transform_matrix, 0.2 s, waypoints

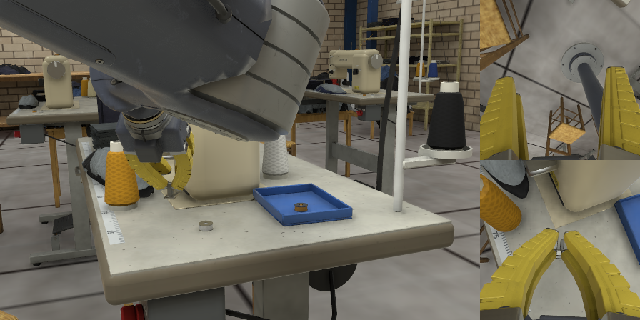R 774 90 900, 60 30 -74, 45 -89 0, 5. L 473 234 1120, 0 0 -100, 0 -100 0, 110. Camera 177 -462 1094, 80 56 -20, 57 -82 -2
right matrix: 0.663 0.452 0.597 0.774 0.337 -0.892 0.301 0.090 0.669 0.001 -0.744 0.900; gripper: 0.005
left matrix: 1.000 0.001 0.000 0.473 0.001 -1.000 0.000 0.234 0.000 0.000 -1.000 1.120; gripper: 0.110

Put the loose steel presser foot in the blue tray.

right matrix: 0.666 0.428 0.611 0.805 0.317 -0.904 0.288 0.062 0.675 0.002 -0.738 0.901; gripper: 0.000
